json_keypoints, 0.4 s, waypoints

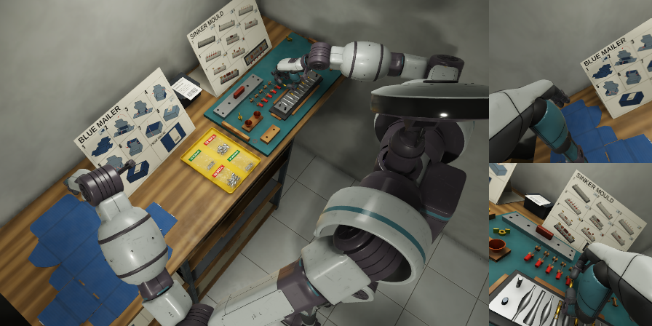R 538 -519 67, 2 0 -100, 99 -12 2, 11, tips 24 35 133, 26 79 136, 9 55 85. L 728 371 264, 0 0 -100, -100 0 0, 119, tips 21 13 152, 30 -130 154, 6 -130 154. Base. Camera 91 633 1342, 26 -47 -84, -86 -52 3
{"right": {"points": [535.4, -519.0, 186.9, 522.4, -517.1, 66.6, 553.7, -520.9, 67.3], "thumb": [24.2, 34.9, 133.4], "index": [26.0, 78.9, 135.6], "middle": [8.8, 54.6, 84.7]}, "left": {"points": [728.0, 371.5, 384.3, 658.6, 371.3, 264.3, 797.6, 371.3, 264.3], "thumb": [21.4, 13.5, 151.9], "index": [30.0, -129.6, 153.6], "middle": [5.8, -130.1, 154.5]}, "base": [0.0, 0.0, 0.000]}

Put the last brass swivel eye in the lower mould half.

{"right": {"points": [497.7, -469.9, 181.2, 490.1, -468.6, 61.0, 510.0, -471.0, 61.4], "thumb": [24.2, 38.9, 132.4], "index": [26.0, 74.9, 134.6], "middle": [8.8, 54.7, 82.1]}, "left": {"points": [728.3, 371.0, 384.1, 658.9, 371.0, 264.1, 797.9, 370.9, 264.1]}, "base": [-0.2, -0.3, 0.000]}
